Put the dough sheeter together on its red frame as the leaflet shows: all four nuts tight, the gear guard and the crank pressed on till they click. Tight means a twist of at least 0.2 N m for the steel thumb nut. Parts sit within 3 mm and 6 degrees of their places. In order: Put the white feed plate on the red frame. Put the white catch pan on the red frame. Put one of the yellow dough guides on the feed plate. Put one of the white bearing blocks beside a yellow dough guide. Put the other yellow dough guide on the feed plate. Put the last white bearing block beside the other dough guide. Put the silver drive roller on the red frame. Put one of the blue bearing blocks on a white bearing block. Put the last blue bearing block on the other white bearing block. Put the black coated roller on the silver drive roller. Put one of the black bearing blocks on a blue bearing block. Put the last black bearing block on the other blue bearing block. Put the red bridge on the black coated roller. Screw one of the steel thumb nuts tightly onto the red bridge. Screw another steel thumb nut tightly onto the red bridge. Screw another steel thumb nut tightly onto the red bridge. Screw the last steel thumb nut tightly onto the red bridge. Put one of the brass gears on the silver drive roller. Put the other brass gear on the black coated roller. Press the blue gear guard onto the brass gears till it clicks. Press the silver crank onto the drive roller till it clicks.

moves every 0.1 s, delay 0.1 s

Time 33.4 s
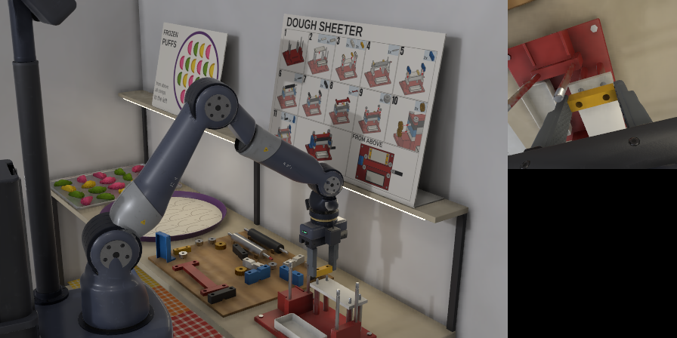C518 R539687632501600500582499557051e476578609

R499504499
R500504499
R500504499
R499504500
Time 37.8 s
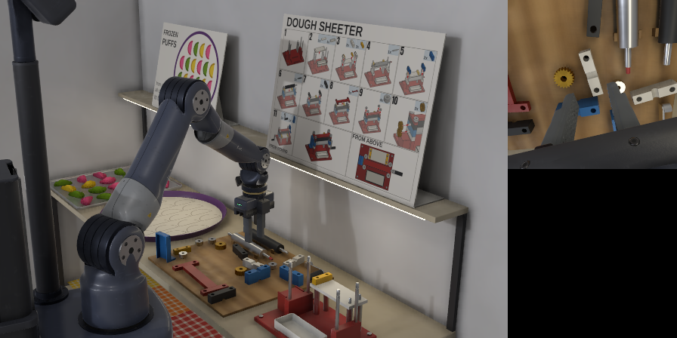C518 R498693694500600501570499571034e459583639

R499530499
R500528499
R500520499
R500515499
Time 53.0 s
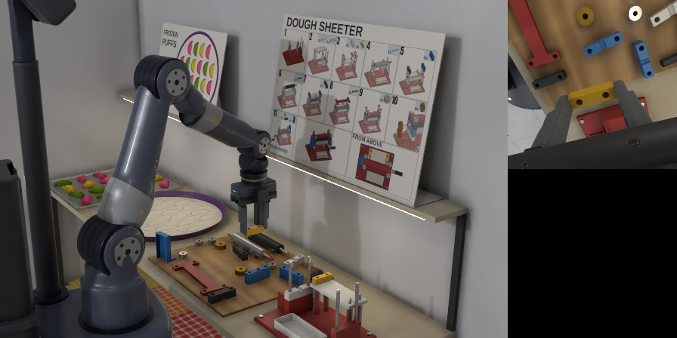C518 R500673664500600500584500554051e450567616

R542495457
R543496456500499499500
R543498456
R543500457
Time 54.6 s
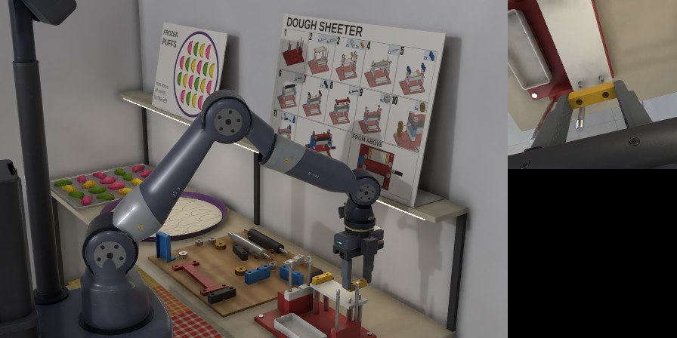C518 R557683608501600500582500557051e484582598

hold
hold
R498499500
hold
R498499500
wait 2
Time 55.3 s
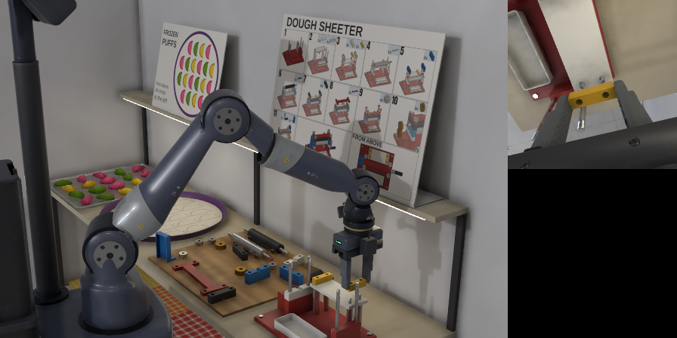C518 R556682608501600500582500557051e483582598

hold
R499502500
R499504500
R499505500
R499505500501499500500
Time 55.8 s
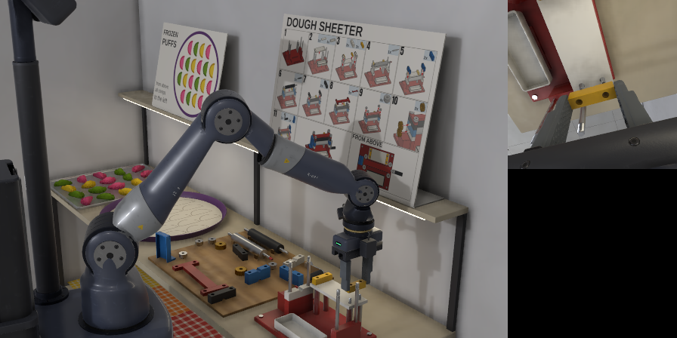C518 R556684608501600500582500557051e483582598

R499506500
R499505499
R499504499
R499504500
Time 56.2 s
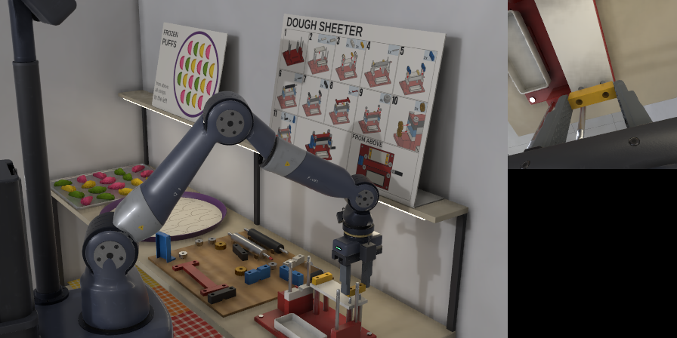C518 R556686608501600500582499557051e485583598

R499504500
R499504500
R499504499
R499504499
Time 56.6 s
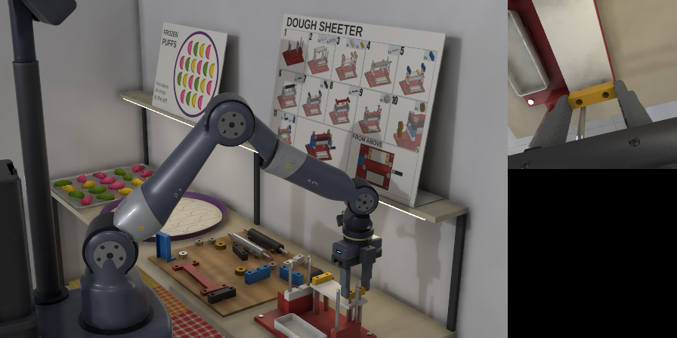C518 R556688608501600500582499557051e485584598

R500504500
R500504500
R499504500
R499503500500500499510
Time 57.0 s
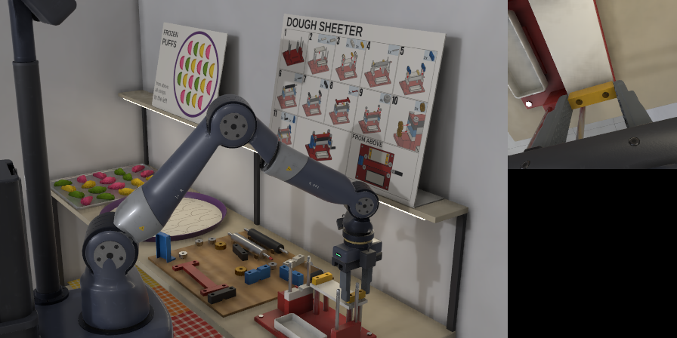C518 R556690608501600500582499557051e486585598

R499501500500500500508
R499500500500500500500
hold
hold
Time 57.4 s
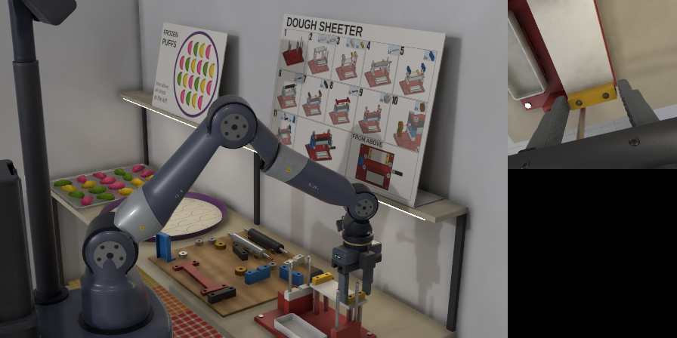C518 R556691609501600500582499557059e486585598

hold
R499488499
R499477501500502500500
R494469509502509498500
R488467520504516497497
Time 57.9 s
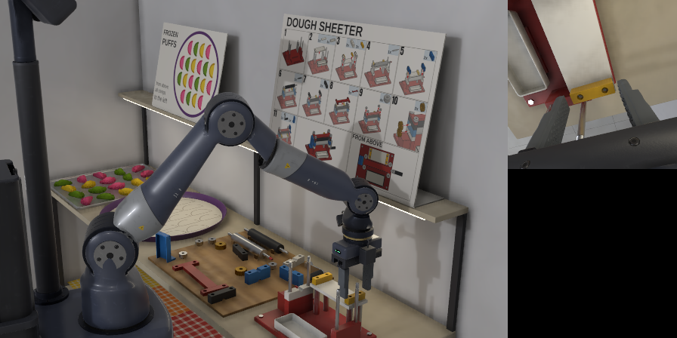C518 R556686609501600500583499556059e484583598

R480471534505521497500
R474479544506524497494
R471487551507525497500
R471493552508524498493
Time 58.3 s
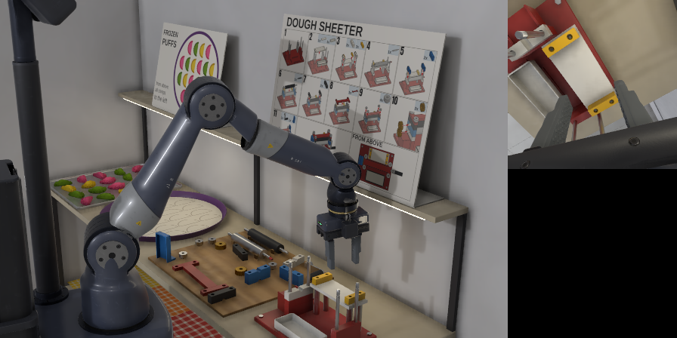C518 R549675622507600506595492530050e473574601

R471498552508523499500
R470501554508523499495
R472505553508522499500
R473507552508522499500
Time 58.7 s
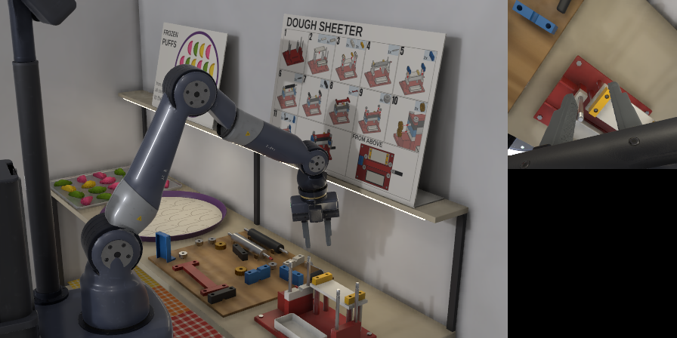C518 R536673646513598514599488494038e464570608

R473510552509522500500
R475513552510521500500
R477518551510521501500
R479522551510521501500
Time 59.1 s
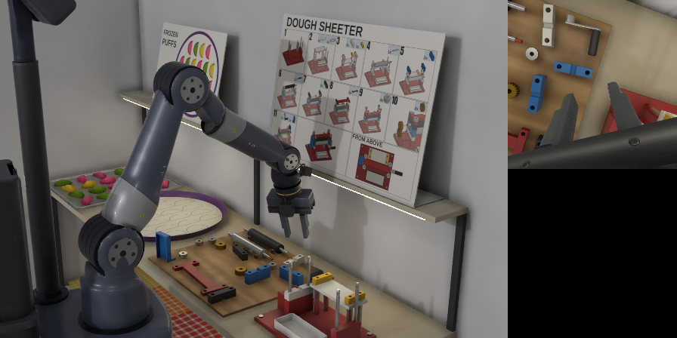C518 R523679671520595522590491457038e459571619

R485525543509519501500
R490527536508516501500
R496524523506510501500
R500518513503505501500
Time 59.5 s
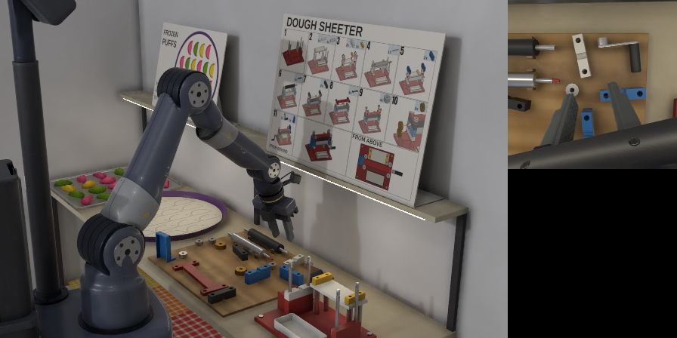C518 R518688688525593526577498436038e460576628

R502509504501502500500
hold
hold
hold
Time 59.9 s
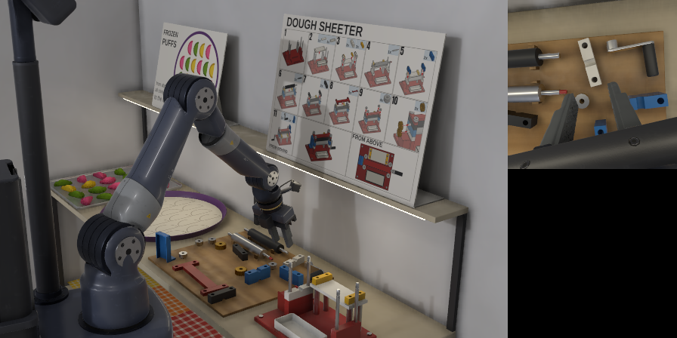C518 R518694691525593528574500433038e462579632

hold
hold
R500499498
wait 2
R500499499
hold
R500501499500500500496
